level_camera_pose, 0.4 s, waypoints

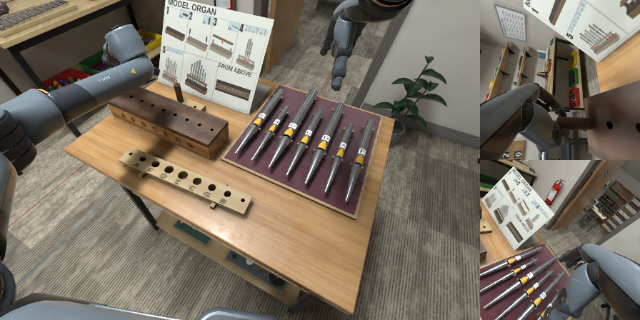R 177 236 414, 0 100 0, 14 0 99, 96, tips 17 -13 122, 29 106 124, 6 107 125, -18 107 121. L -400 414 668, -64 77 -1, 17 13 -98, 8, tips 17 -30 123, 25 -63 124, 6 -45 65, -13 -42 59. Base. Head 8 52. Camera 559, 0 79 62, 100 0 0
R544559353500600500514500599096t500500500i500500500m500500500r500500500 L400604417436577499517513402008t500500500i500500500m500500500r500500500 B500500500 E500500

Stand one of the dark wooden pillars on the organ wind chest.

L400605417436577499517513402000t501497499i500502499
